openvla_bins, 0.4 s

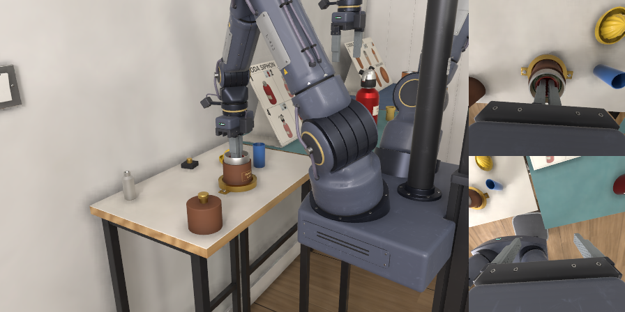R 326 -293 1200, 4 94 34, 69 -27 68, 110. L 6 4 1109, 4 94 34, 58 -29 76, 5. Base. Camera 1277, -4 -94 -34

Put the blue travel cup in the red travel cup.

128 128 128 128 128 128 255 128 114 123 128 128 128 17 128 128 128
